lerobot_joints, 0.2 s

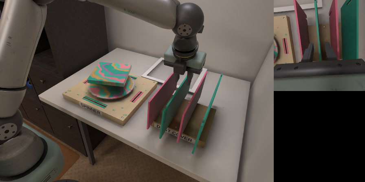R joints 6 30 -60 93 47 67 -77, 455 -378 176, 34 0 -94, 0 -100 0, 30. Torso joints 352. Base. Camera -55 -499 507, 69 40 -61, 51 -86 0
{"j1.pos": 5.5, "j2.pos": 30.1, "j3.pos": -59.6, "j4.pos": 93.1, "j5.pos": 47.2, "j6.pos": 67.0, "j7.pos": -76.9, "grip.pos": 27, "t1.pos": 351.9, "forward.pos": 0.0, "left.pos": 0.0, "turn_left.pos": 0.0}

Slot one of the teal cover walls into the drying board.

{"j1.pos": 6.0, "j2.pos": 31.8, "j3.pos": -58.4, "j4.pos": 96.4, "j5.pos": 50.0, "j6.pos": 63.6, "j7.pos": -80.4, "grip.pos": 27, "t1.pos": 353.0, "forward.pos": -0.1, "left.pos": 0.0, "turn_left.pos": 0.0}
